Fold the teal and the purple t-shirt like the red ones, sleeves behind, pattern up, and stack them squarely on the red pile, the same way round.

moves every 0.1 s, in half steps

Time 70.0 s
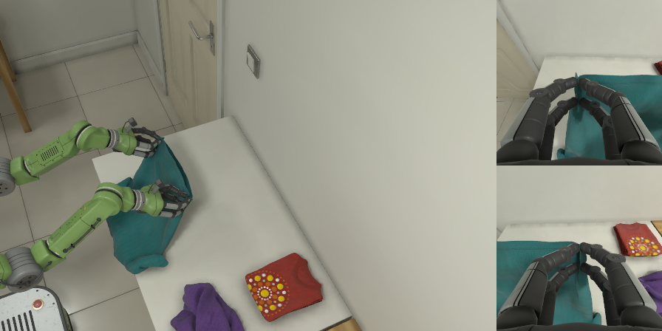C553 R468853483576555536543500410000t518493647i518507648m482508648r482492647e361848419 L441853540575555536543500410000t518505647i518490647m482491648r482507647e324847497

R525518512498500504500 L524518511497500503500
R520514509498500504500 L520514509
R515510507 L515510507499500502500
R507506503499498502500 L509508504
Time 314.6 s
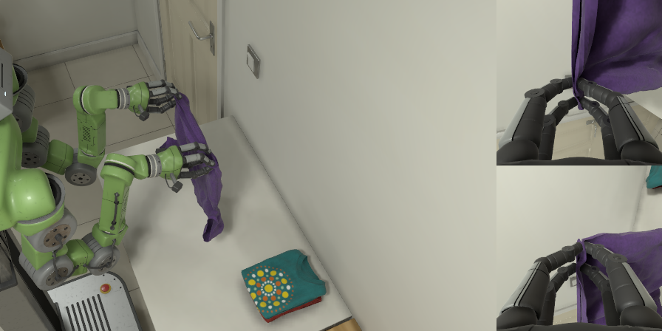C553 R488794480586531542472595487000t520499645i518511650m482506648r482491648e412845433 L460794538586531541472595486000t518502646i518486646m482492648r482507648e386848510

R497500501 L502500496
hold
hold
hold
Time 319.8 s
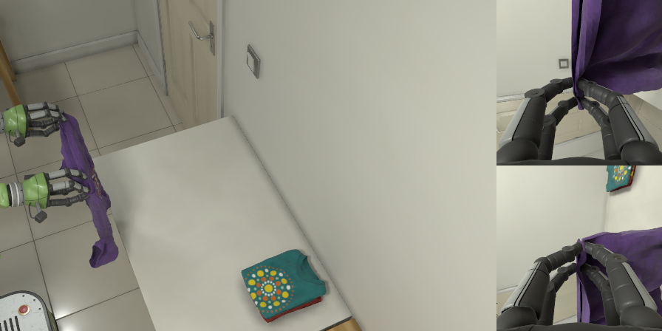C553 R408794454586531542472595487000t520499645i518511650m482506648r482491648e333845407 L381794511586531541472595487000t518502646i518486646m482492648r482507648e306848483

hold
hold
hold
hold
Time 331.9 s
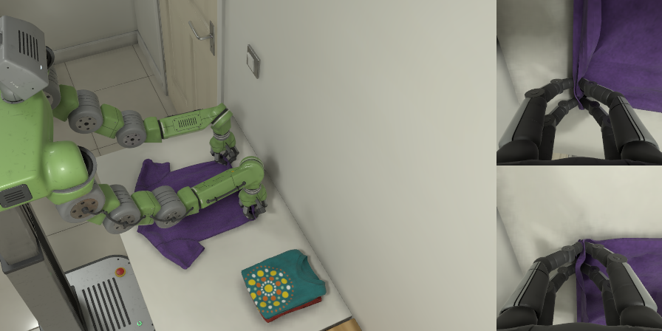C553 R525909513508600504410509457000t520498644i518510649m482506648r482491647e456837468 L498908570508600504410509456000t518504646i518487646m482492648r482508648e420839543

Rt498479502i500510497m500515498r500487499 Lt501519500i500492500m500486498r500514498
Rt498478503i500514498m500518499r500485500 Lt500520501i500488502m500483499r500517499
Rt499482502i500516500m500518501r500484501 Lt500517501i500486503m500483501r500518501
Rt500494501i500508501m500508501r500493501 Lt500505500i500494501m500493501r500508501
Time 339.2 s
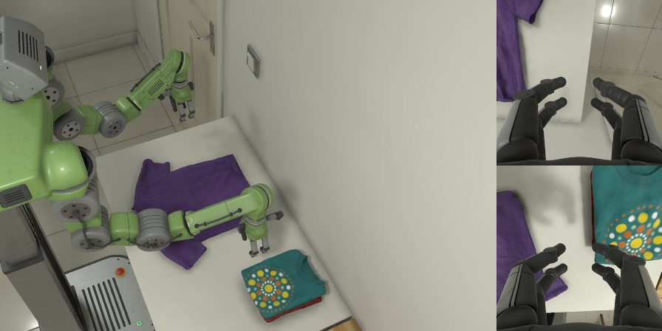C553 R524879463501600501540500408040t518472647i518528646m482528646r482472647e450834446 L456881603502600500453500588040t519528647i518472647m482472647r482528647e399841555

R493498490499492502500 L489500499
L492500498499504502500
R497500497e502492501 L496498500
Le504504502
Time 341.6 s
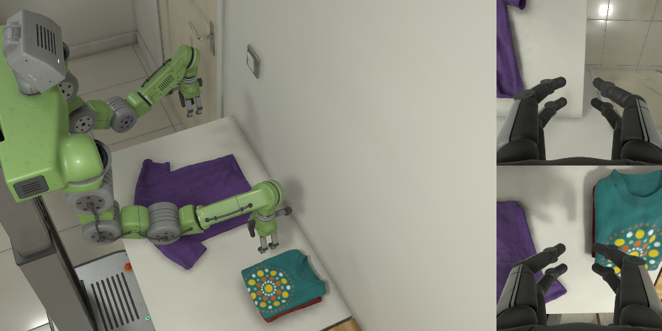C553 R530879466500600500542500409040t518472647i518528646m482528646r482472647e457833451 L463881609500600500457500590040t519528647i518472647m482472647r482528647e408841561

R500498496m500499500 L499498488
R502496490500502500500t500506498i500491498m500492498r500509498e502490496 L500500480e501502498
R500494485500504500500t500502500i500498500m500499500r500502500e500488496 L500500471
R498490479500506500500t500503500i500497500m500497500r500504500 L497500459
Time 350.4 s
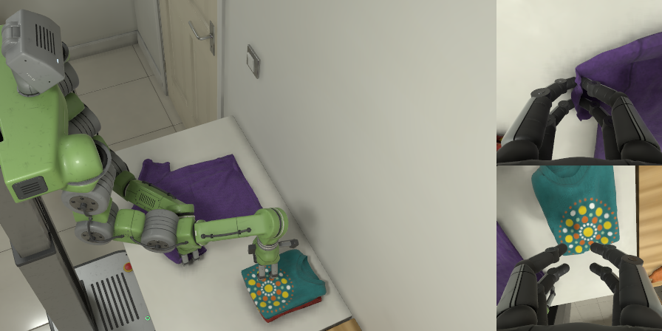C553 R531869438500600501518501402034t518475647i518525646m482525647r482476646e456826441 L470908465505600498457504590000t519507647i518491648m482493648r482507647e405852510

R497500507e500494504 L491484509492500483500
R497500512498498499500e498490504 L490480511491498482500e481508513
R496502518e497494505 L489478515489498482500e458524529
R498502523500498500500e498496508 L490476517488498479500
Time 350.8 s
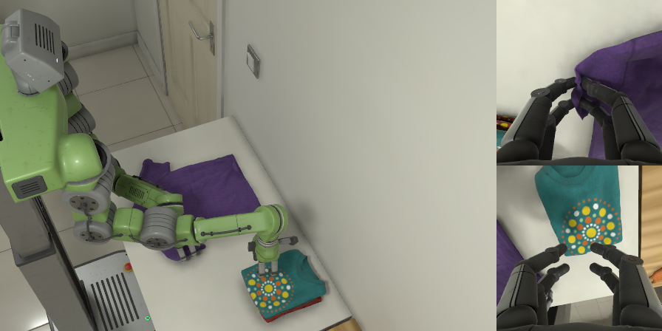C553 R531869441500600500519500402034t518475647i518525646m482525647r482476646e456824442 L469904468518598490457517589000t519507647i518491648m482493648r482507647e396855516

R497504530e498494508 L487478518487498476500
R499506541501496498500e497494512 L486478520485496475500
R498512556500492500500e500504520 L484480526484496477500e464510525
R499516574500490500500 L486480526486496478500e441508541
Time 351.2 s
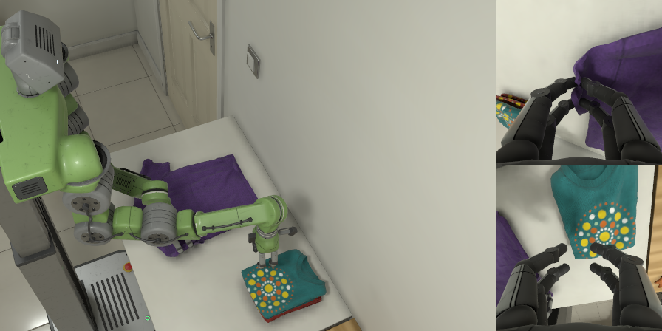C553 R531872451500600500523500403034t518475647i518525646m482525647r482476646e456824445 L467899472534592481459532585000t519507647i518491648m482493648r482507647e385860524

R500518586500488500500 L486484525487496481500
R497522587501488498500 L488492516491496487500
R497524582501488498500 L494494508
R496524580501490498500 L497496503499500497500
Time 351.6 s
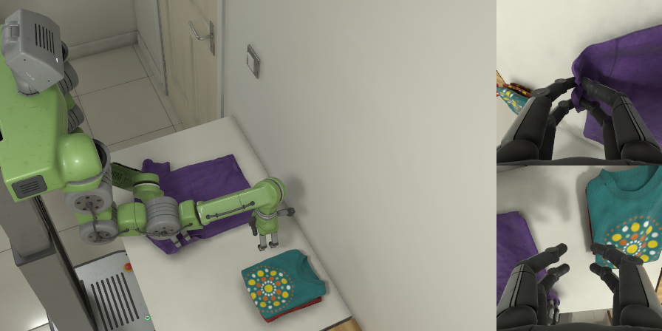C553 R532877468500600500532500405034t518475647i518525646m482525647r482476646e457826451 L466897475542588477460540582000t519507647i518491648m482493648r482507647e377860530

R495526577500488500500 L497498501
R495526577500488500500
R495528577503488499500
R494530574503490499500
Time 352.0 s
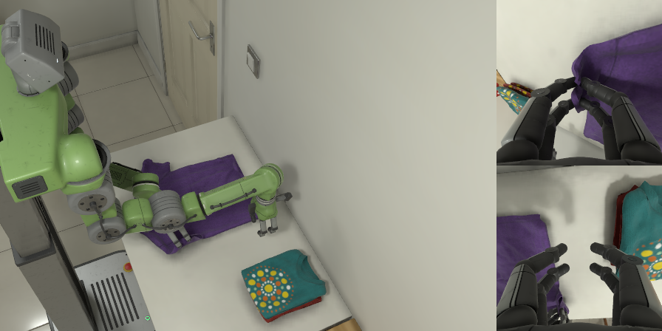C553 R531883485500600500540500408034t518475647i518525646m482525647r482476646e459828457 L466897475542588477460540582000t519507647i518491648m482493648r482507647e377860530

R494534570501490498500 L497498501
R495536568
R495540564
R495542555503498499500
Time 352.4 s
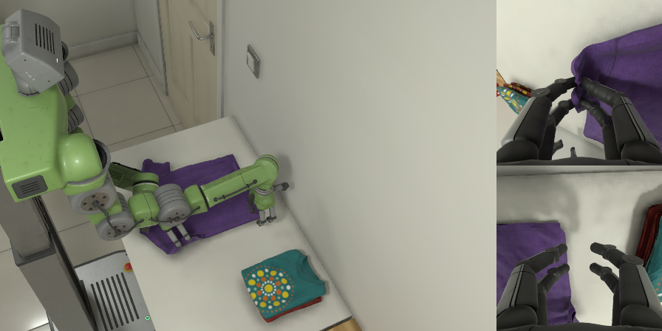C553 R530891499500600500543500410034t518475647i518525646m482525647r482475646e461829464 L466897475542588477460540582000t519507647i518491648m482493648r482507647e376860530

R493544548
R495542540
R496538533
R495532524
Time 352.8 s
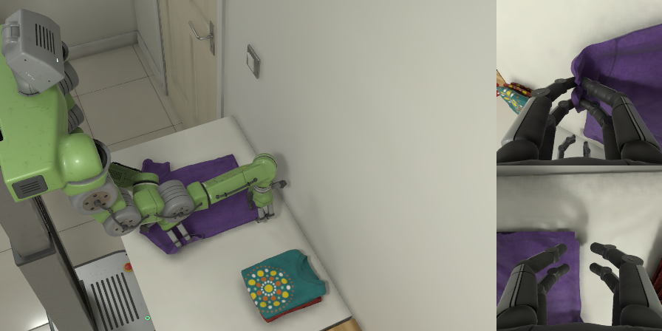C553 R530900507500600500544500410034t518475647i518525646m482525647r482475647e463831468 L466897475542588477460540582000t519507647i518491648m482493648r482507647e376860530

R496526518
R498518510
R497508505
R497502503
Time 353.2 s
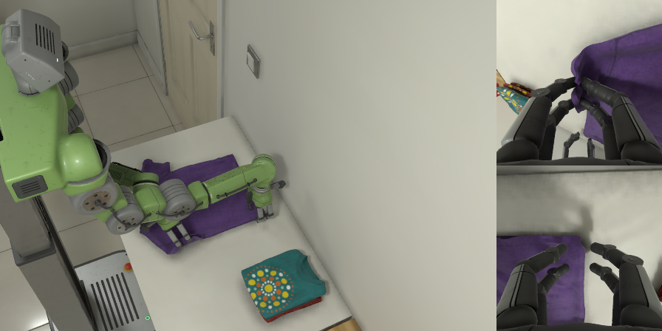C553 R530904509500600500543500410034t518475647i518525646m482525647r482475646e463831470 L466897475542588477460540582000t519507647i518491648m482493648r482507647e376860530

R497500501
hold
hold
hold
hold
hold
hold
hold
Lm500542468
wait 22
R497506501
R497512501
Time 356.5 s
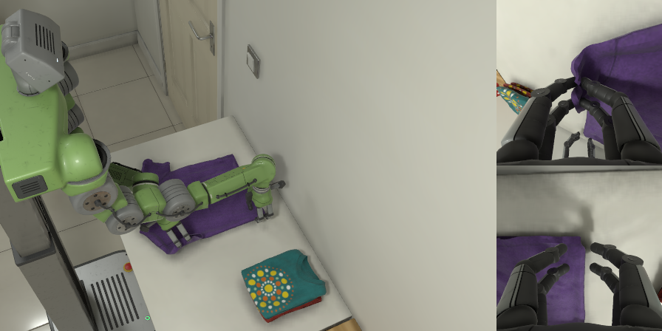C553 R530904509500600501544500410034t518475647i518525646m482525647r482475647e463832470 L466897475542588477460540582000t519507647i518491648m482493648r482507647e376860530

R497518501
R499520502
R499520502
R499516502
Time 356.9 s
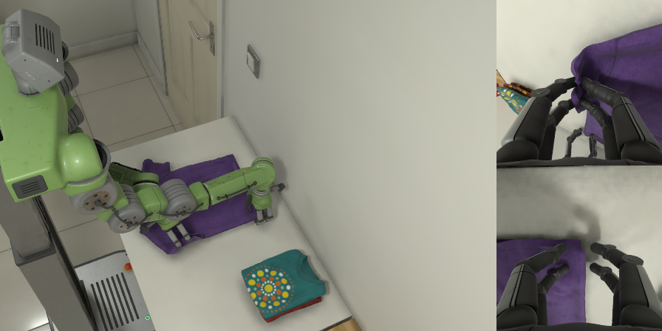C553 R530909510500600500544500410034t518475647i518525646m482525647r482475646e464832471 L466897475542588477460540582000t519507647i518491648m482493648r482507647e376860530

R497508501
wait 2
Rr500499500
hold
Rt500502500i500498500m500498500r500501500
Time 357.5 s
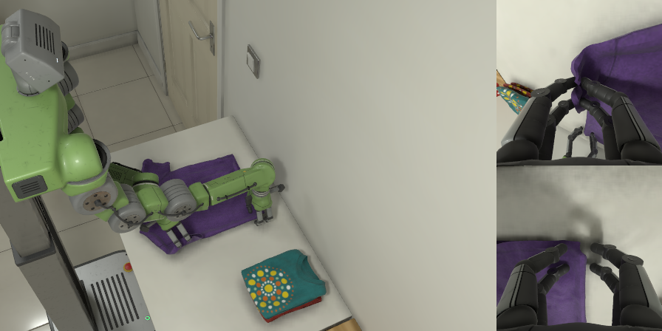C553 R530910510500600501543501410034t518475646i518525646m482525647r482476646e464832471 L466897475542588477460540582000t519507647i518491648m482493648r482507647e376860530

R497500501t500505500i500496500m500495500r500504500
R497500503i500496500
R496500505t500504500i500496500m500495500r500504500
R496500505t500504500i500496500m500495500r500504500
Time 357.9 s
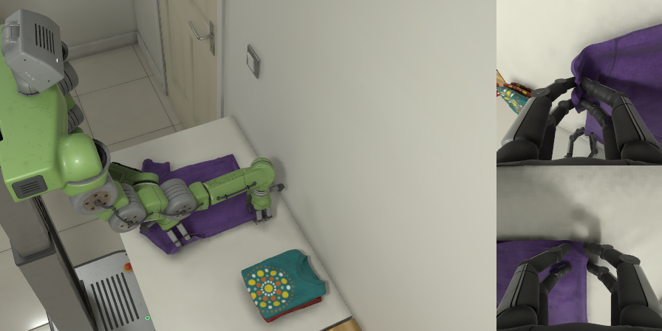C553 R529910511500600501543501410024t518481646i518520646m482519647r482480646e464832471 L466897475542588477460541582000t519507647i518491648m482493648r482507647e376860530

R496500505t500504500i500496500m500495500r500504500
R496500505t500504500i500496500m500495500r500504501
R496500505t500504500i500496500m500495500r500504501
R496500505t500504500i500496500m500495500r500504500
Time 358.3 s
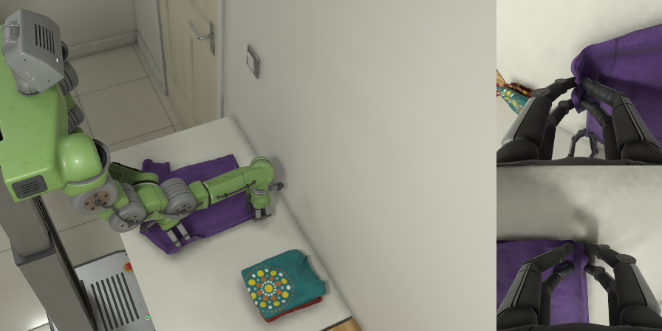C553 R529910512500600501544501410014t518486646i518516646m482514647r482485647e464832472 L466897475542588477460541582000t519507647i518491648m482493648r482507647e376860530

R496500505t500504500i500496500m500495500r500505500
R496500505t500504500i500496500m500495500r500505500
R497500503t500504500i500496500m500494499
R497500503t500504500i500495500m500494499r500505500
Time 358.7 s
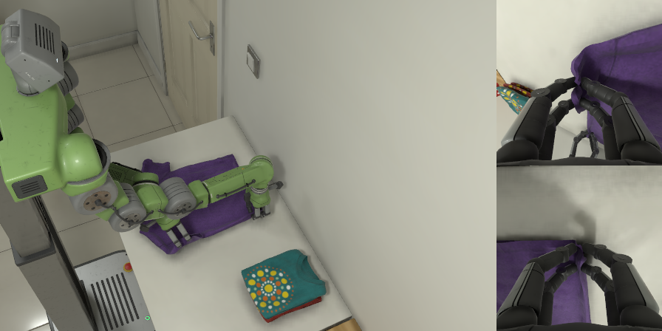C553 R528910513500600501544501410005t518490646i518511646m482508647r482490646e464832472 L466897475542588477460541582000t519507647i518491648m482493648r482507647e376860530

Rt500504500i500495500m500495500r500505500
R497500501t500504500i500495500m500495500r500505500
Rt500505500i500495500m500493499r500506500
Rt500505500i500494500m500495499r500507500
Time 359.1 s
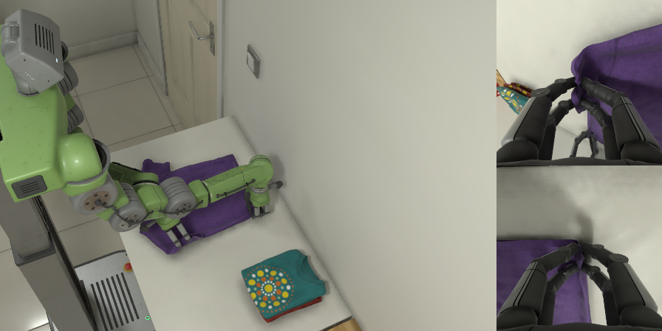C553 R528910513500600501544501410001t518493648i518509648m482508649r482491648e464832472 L466897475542588477460541582000t519507647i518491648m482493648r482507647e376860530

Ri500492499m500496498r500502499
Rt500507496i500489495m500487494r500511495
Rt500519490i500472485m500470484r500527485
Rt500529482i500460472m500458472r500540473
Rt500533478i500456466m500454465r500544467
L497498501
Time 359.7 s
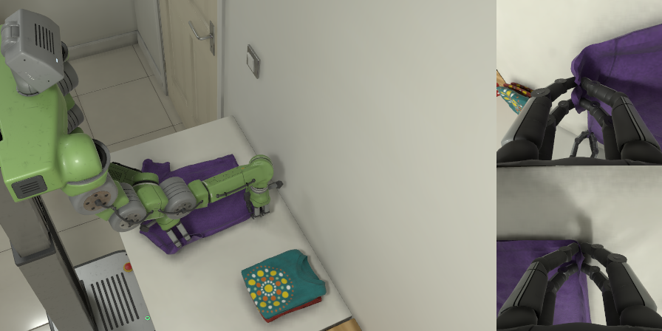C553 R528910513500600501544501410000t518493647i518509648m482507648r482491648e464832472 L466897475542588477460541582000t519507647i518491648m482493648r482507647e377860530

R498500499t500532479i500456467 L497494503
R497496501 L495490506502500501500
R497490503 L493486510501502503500
R496486505 L493482515501502503500
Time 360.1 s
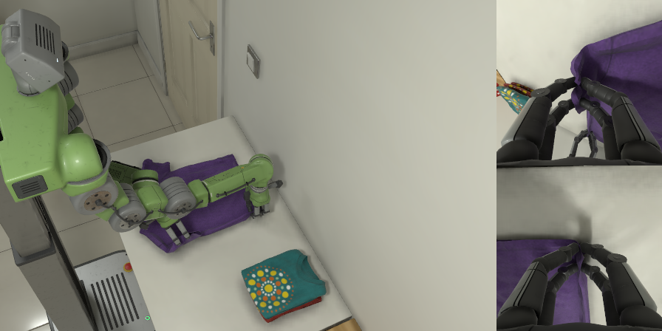C553 R528909513500600501544500410000t518493647i518509648m482507648r482491648e464832472 L465895477541588477461540583000t519507647i518491648m482493648r482507647e376860530

R495482506 L490478517503500503500
R494480508 L487478523504500506500
R493482510 L486478526506502507500
R491484514 L484480530506502507500
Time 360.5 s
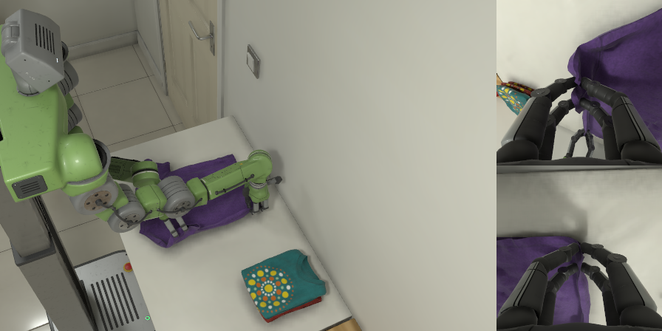C553 R527905515500600501544500410000t518493647i518509648m482507648r482491648e463831473 L463890482537591479460536584000t519507647i518491648m482493648r482507647e376860530

R491486516 L482482534507502510500
R490488517 L481484537506502511500
R488490516 L480488539508502512500
R490492517 L481492537508502510500
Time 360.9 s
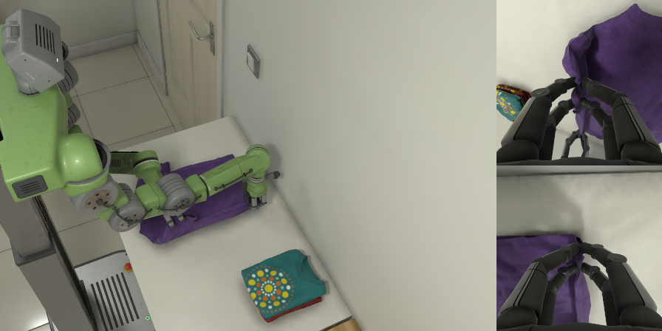C553 R525903519500600501544500410000t518493647i518509648m482507648r482491648e462831474 L459888490529594483459529586000t519507647i518491648m482493648r482507647e376860531

R491496516 L481496535508502510500
R491498514 L481502537508502510500
R492500512 L481508537508502512500
R492500512 L482514538506500511500
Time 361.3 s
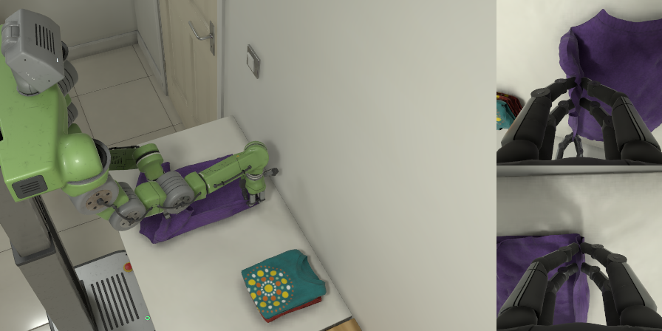C553 R524903522500600500544500410000t518493647i518509648m482507648r482491648e462830476 L455889498522597487458521588000t519507647i518491648m482493648r482507647e375859531

R492502512 L483520536507500510500
R493502510 L482524534508502510500
R491502509 L482524534508502510500
R494504508 L484524530508500510500
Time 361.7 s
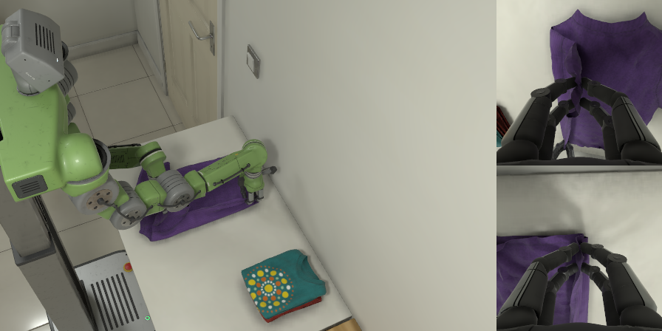C553 R523904524500600500544500410000t518493647i518509648m482507648r482491648e462830477 L451894506514599492457513589000t519507647i518491648m482493648r482507647e373859532

R494504508 L485526528508500512500
R495504506 L486528525508500512500
R495506506 L487528523508500512500
R496506505 L489528519507500510500
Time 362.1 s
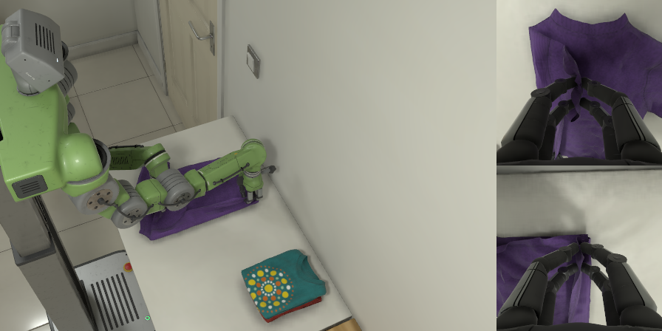C553 R522906526500600501544500410000t518493647i518509648m482507648r482491648e462830478 L448900511506600497457505590000t519507647i518491647m482493648r482507647e373859532

R496506505 L492526516506500507500
R497504503 L494522513504500506500
R497504501 L494516508504500506500
L496510505
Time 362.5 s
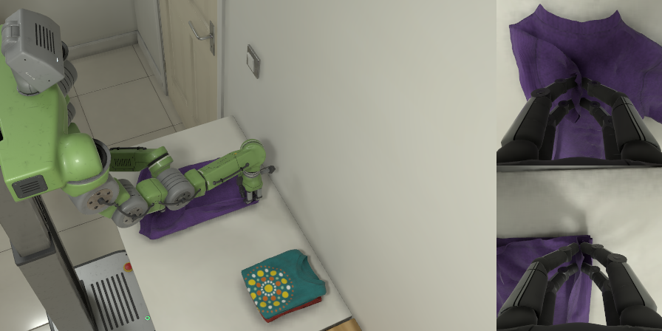C553 R522907527500600500544500410000t518493647i518509648m482507648r482491648e462830479 L447904514501600500456500590000t519507647i518491647m482493648r482507647e374859532

R498500499 L497506503
L497502501502500501500
hold
hold
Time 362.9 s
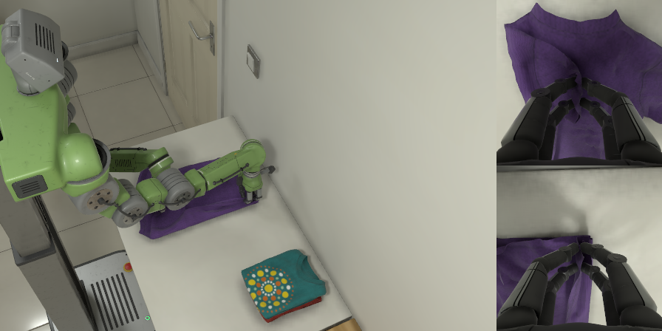C553 R522907527500600501544500410000t518493647i518509648m482507648r482491648e462830479 L447905514500600501456499590000t519507647i518491647m482493648r482507647e374859532

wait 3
L499500497
hold
hold
L498500499
hold
hold
R498500499 L497500501
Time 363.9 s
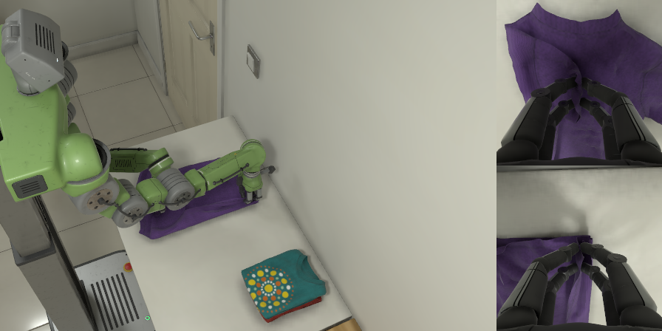C553 R522907527500600501544500410000t518493647i518509648m482507648r482491648e462830479 L447905514500600501456499590000t519507647i518491647m482493648r482507647e374859532

L496500505
R498500499 L496502509
L495502511
R498500499 L493502510
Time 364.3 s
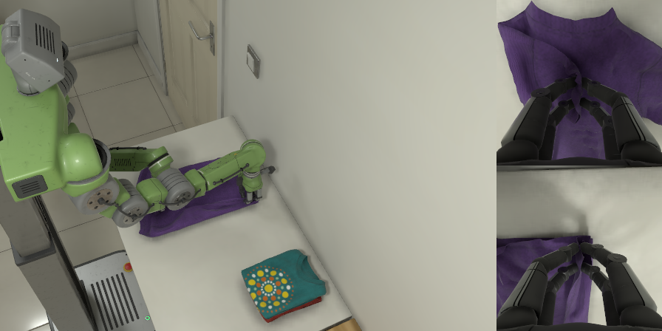C553 R522907527500600501543500410000t518493647i518509648m482507648r482491648e462830479 L446905516500600501456500590000t519507647i518491648m482493648r482507647e373859532

R498500499 L495502506
L497500503
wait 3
Rm500455466
Rt500525485i500464476m500463475r500536476 Lt500477486i500535476m500534476r500467477
Rt500505494i500487490m500487490r500513491 Lt500495495i500512491m500511491r500489492
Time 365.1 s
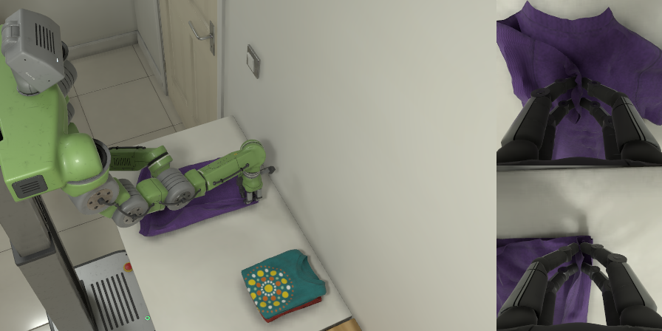C553 R522907527500600501543500410000t518493647i518508648m482507648r482491648e462830479 L446906516500600501456499590000t519508647i518491647m482493647r482508647e372859532

Rt500488499i500510498m500511498r500490498 Lt500512499i500490498m500489498r500511498
Rt500484500i500515499m500516499r500485499 Lt500516501i500485500m500484500r500516500
Rt500483501i500518501m500518500r500483501 Lt500516501i500482501m500482501r500518501
Rt500492500i500510501m500510500r500490501 Lt500507501i500490501m500490501r500510501
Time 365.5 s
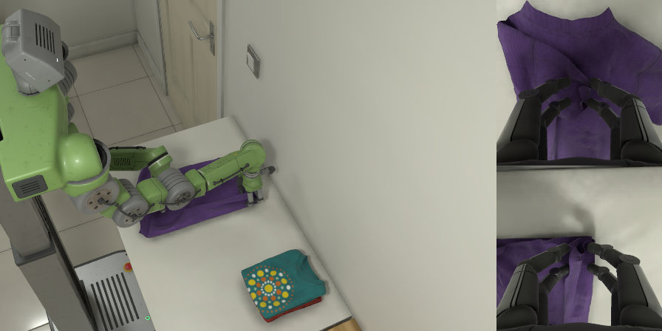C553 R522907527500600501544500410030t518476646i518523646m482522646r482477646e462830479 L446906516500600501456499590031t519524646i518477646m482478646r482523646e372859532

Rt500499500i500503500m500503500r500497500 Lt500501500i500497500m500497500r500503500
Rt500499500m500501500 Lt499500500r500501500
Rt500504499i500493499m500494499r500507499 Lt500496499i500507499m500507499r500494499
Rt500508497i500487496m500487496r500513496 Lt500492498i500513497m500513497r500488497
R497500501t500511497i500484495m500484495r500516495 L499500502t500490497i500514496m500514496r500485496
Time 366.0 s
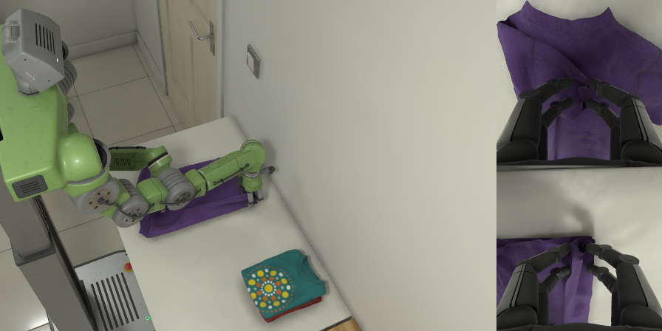C553 R522907527500600501543500410018t518482644i518515644m482516644r482485644e462830479 L446906516500600501456499590018t518518645i518484645m482485645r482517644e372859532

R495500502t500506499i500491498m500491498r500509498 L497500505t500494499i500508498m500508498r500491498
R492498507t500494503i500510504m500510504r500490504 L494500508i500502500m500502500r500498500
R492498512r500487504 L490500511t500500501i500498502m500498502r500502502
R490498517t500493502i500511503 L490500517t500501501i500497502r500503502
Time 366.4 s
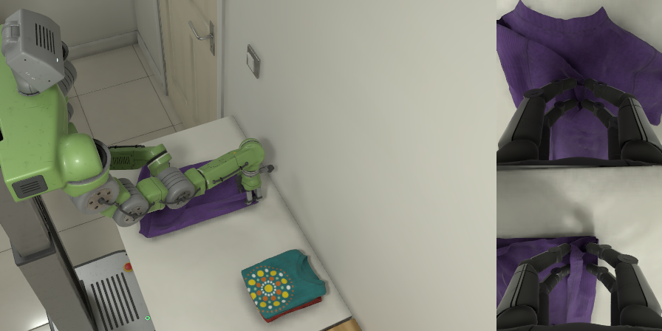C553 R521908529500600500543500410026t518479647i518520647m482520646r482480646e462830480 L445906519500600501456499590011t518515645i518488644m482488644r482512644e371859532

R487500523 L487500523m500498502r500503502
R486498525 L486500525t500501501i500498501m500498501
R486498525 L486500526t500503501i500495501m500494501r500505501
R485498524 L485498528t500508501i500491501m500490501r500509501
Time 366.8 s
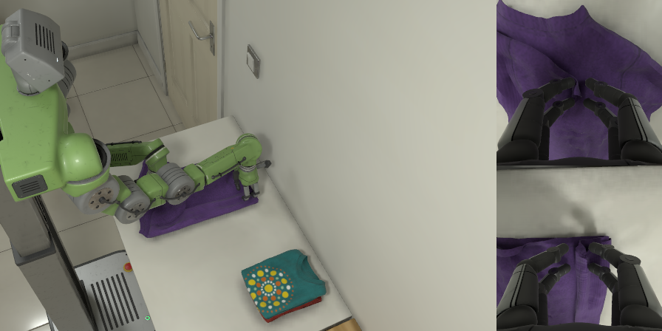C553 R518908534500600500544500410030t518477647i518523647m482523647r482477646e462829483 L442906524500600500456500590017t518517646i518484646m482484646r482516646e367859532

R486498526 L485498528500500500500t500507501
R486500526 L483500527
R485498528500500500500 L485500528
R484498526 L485500528
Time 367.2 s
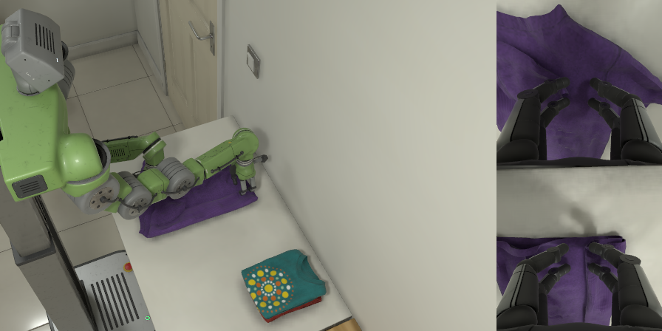C553 R515908540500600500543500410030t518477647i518523647m482523647r482477646e462827487 L439906531500600500456500590029t518523647i518478646m482477647r482523646e364859532

R487498523 L486500526
R487498518 L487498523
R491496516 L489498519
R490494511 L491496516
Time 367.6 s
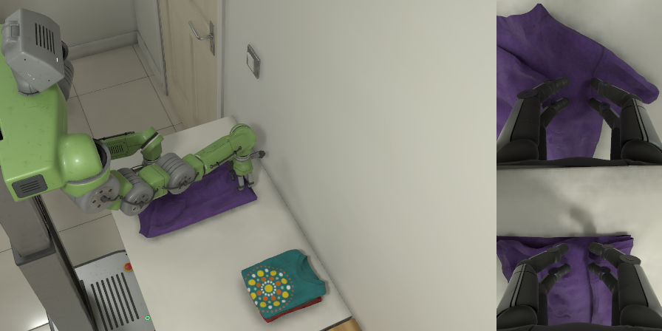C553 R513908544500600500543500410030t518477647i518523647m482523647r482477646e461826490 L437906536500600500456500590030t518523647i518478646m482477647r482523647e361858531

R493488510 L491490514
R491480509 L494484513
R490472507 L497478512
R491468505 L497474512
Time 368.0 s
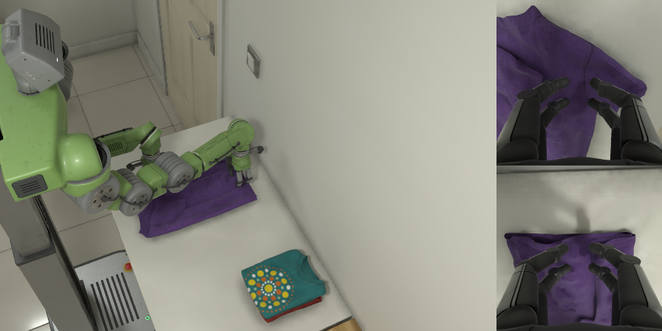C553 R512903547500600500543500410030t518477647i518523647m482523647r482477646e460825490 L436902539500600500456500590030t518523647i518478646m482477647r482523647e361858530

R494464504 L498472510
R495466502 L499474506
R496472500 L500476504500500500500
R496480498 L501484503
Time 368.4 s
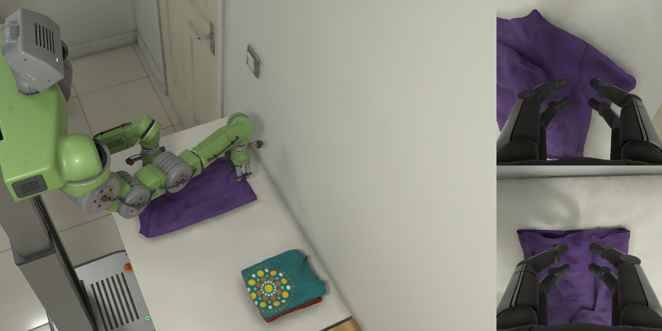C553 R511897547500600500543500410030t518477647i518523647m482523647r482477646e459824490 L436897540501600500456500590030t518523647i518478646m482477647r482523647e363857530

R496486498 L500490500
hold
R499498497 L498498499
L498498499
hold
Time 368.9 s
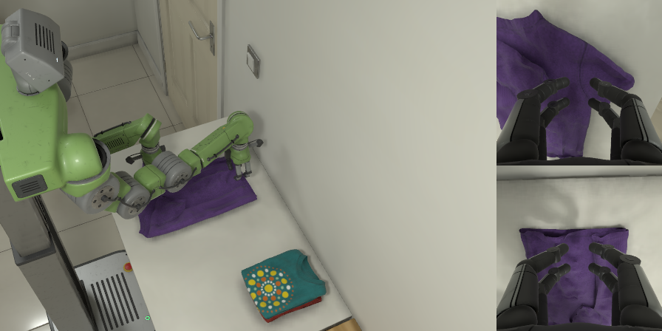C553 R511896547500600500543500410030t518477647i518523647m482523647r482477646e459824490 L436896541500600500456500590030t518523647i518478646m482477647r482523647e363857530

Rt500499500i500502500m500502500r500498500 Lt500501500i500498500m500499500r500501500
Rt500495500i500505500m500505500r500495500 L499498502t500502500m500498500r500502500
R496496498r500495500 L497496505i500498500
R495492497 L495490515
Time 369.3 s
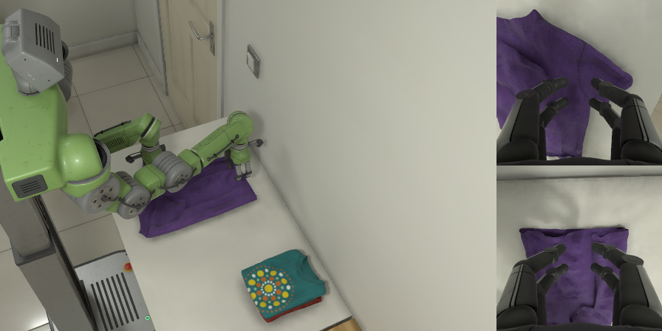C553 R510896547500600500543500410038t518473647i518527647m482527647r482473646e459824490 L436896542500600500457500590033t518525647i518476646m482475647r482525647e363857530

R491490496 L494486523
R486486496 L491480533
R482484496 L489476543
R475482497 L490472555
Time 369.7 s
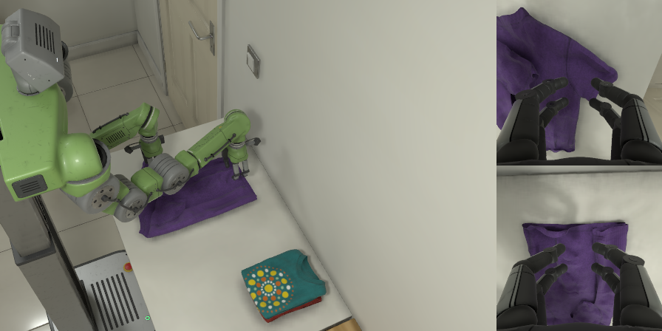C553 R508893547500600500543500410040t518472647i518527647m482528647r482472646e457825489 L434891550500600500456500590034t518525647i518475646m482475647r482525647e364855529

R470480499 L490470564
R463482498 L491466571
R457486498 L492466575
R450492499 L494466581
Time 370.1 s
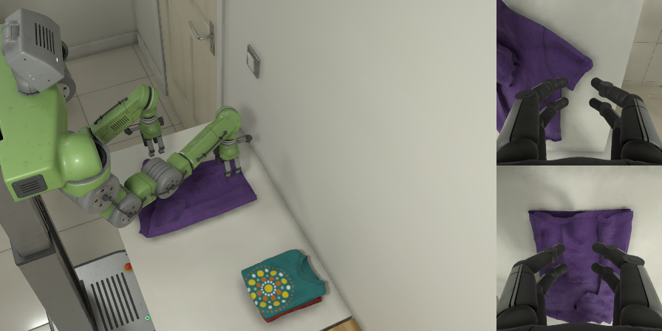C553 R499890547500600501543500410040t518472647i518527647m482528647r482472646e452827486 L433885566500600499456501590034t518525647i518475646m482475647r482525647e369851529

R444496498 L499468583
R434500500 L502470587
R427500501 L507470589
R417500503 L511470591
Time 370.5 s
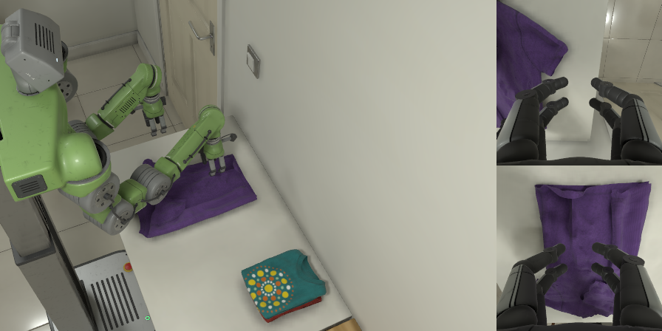C553 R485890547501600501543500410040t518472647i518527647m482528647r482472646e444831483 L434879585500600499456501590034t518525647i518475646m482475647r482525647e379845535

R410500505 L515470593
R406500507 L515472591
R405500511 L515474586
R406498514 L517476578
